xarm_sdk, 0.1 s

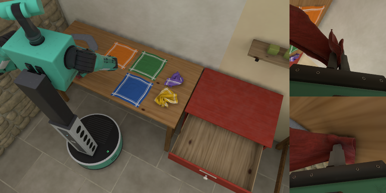R 379 199 819, 16 56 -82, -23 -78 -58, 0. L 475 235 1071, 85 -49 -19, 41 40 82, 5. Base. Camera -537 -849 2385, 48 20 -85, 34 -94 -4
right.set_servo_cartesian([379.0, 199.2, 819.3, -144.6, 0.3, -16.1])
right.set_gripper_position(0)
left.set_servo_cartesian([475.4, 235.4, 1071.0, 103.1, 32.6, 67.2])
left.set_gripper_position(40)
base.move(0.0, 0.0, 0.0)

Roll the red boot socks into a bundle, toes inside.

right.set_servo_cartesian([377.6, 198.1, 814.7, -145.2, 0.3, -16.0])
right.set_gripper_position(3)
left.set_servo_cartesian([477.4, 234.6, 1061.9, 110.5, 54.5, 76.9])
left.set_gripper_position(0)
